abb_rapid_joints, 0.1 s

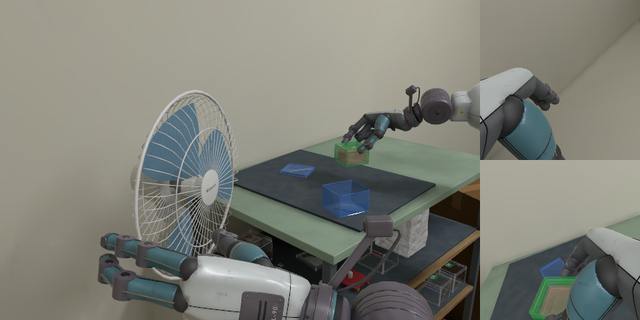R joints 114 95 -79 107 -105 29 -98, 745 -575 138, 53 57 -62, 74 -67 1, 42, tips 21 15 153, 21 100 155, 9 55 79. L joints 55 17 16 139 8 -62 86, 712 366 283, 92 -40 -2, -39 -89 -24, 119, tips 21 14 152, 30 -130 154, 6 -130 154. Torso joints 275. Base. Camera 421 722 537, 46 -83 -32, -88 -48 -3
T_ROB_R: MoveAbsJ [113.6,95.1,-78.5,107.2,-105.2,29.2,-97.9], vmax, fine, tool0;
T_ROB_R: g_MoveTo 42.2;
T_ROB_R: Set_thumb [21.1,15.0,153.1];
T_ROB_R: Set_index [21.1,100.3,154.7];
T_ROB_R: Set_middle [8.6,54.9,78.9];
T_ROB_L: MoveAbsJ [54.5,16.8,16.2,138.6,7.5,-62.4,85.7], vmax, fine, tool0;
T_ROB_L: g_MoveTo 119.0;
T_ROB_L: Set_thumb [21.4,13.5,151.9];
T_ROB_L: Set_index [29.9,-129.6,153.6];
T_ROB_L: Set_middle [5.8,-130.2,154.5];
Set_torso [274.5];
Set_base [0.0,0.0,0.0];

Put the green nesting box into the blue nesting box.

T_ROB_R: MoveAbsJ [118.3,99.1,-82.7,115.1,-108.0,30.1,-94.4], vmax, fine, tool0;
T_ROB_R: g_MoveTo 27.1;
T_ROB_R: Set_thumb [21.6,26.4,152.3];
T_ROB_R: Set_index [22.4,89.8,153.7];
T_ROB_R: Set_middle [8.6,54.1,79.1];
T_ROB_L: MoveAbsJ [54.4,16.8,16.2,138.6,7.5,-62.4,85.7], vmax, fine, tool0;
T_ROB_L: Set_index [29.9,-129.5,153.6];
T_ROB_L: Set_middle [5.8,-130.1,154.5];
Set_torso [275.3];
Set_base [0.1,-0.1,0.0];
